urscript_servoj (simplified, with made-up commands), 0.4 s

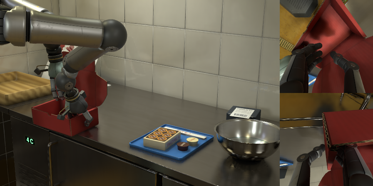R joints 84 33 -117 113 -45 -42 64, 524 -99 36, 48 13 -87, -10 99 9, 5, tips 0 -10 144, 23 12 145, 0 12 146, -23 11 146. L joints 100 17 -112 101 -64 1 33, 521 26 131, 10 -9 -99, 76 65 2, 21, tips 0 20 145, 23 -20 147, 0 -19 147, -23 -19 147. Torso joints 821. Base. Camera -558 -1325 632, 73 63 -28, 65 -76 0
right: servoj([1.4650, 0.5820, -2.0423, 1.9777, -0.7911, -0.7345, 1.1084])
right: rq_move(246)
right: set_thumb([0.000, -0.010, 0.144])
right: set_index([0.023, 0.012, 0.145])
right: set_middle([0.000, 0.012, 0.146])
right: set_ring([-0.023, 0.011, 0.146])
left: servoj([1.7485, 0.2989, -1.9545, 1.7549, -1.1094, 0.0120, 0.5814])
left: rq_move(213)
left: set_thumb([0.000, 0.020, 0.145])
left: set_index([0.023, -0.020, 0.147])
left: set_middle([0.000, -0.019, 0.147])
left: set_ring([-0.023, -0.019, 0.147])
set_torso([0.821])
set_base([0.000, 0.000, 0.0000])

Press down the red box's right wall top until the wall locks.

right: servoj([1.4628, 0.5821, -2.0442, 1.9769, -0.7851, -0.7389, 1.1044])
right: rq_move(255)
right: set_thumb([0.000, 0.002, 0.138])
right: set_index([0.023, 0.006, 0.144])
right: set_middle([0.000, 0.008, 0.145])
right: set_ring([-0.023, 0.002, 0.142])
left: servoj([1.7571, 0.2784, -1.9768, 1.7062, -1.0286, 0.0267, 0.2650])
left: rq_move(228)
left: set_thumb([0.000, 0.016, 0.144])
left: set_index([0.023, -0.015, 0.147])
left: set_middle([0.000, -0.014, 0.147])
left: set_ring([-0.023, -0.014, 0.147])
set_base([0.000, 0.000, 0.0001])
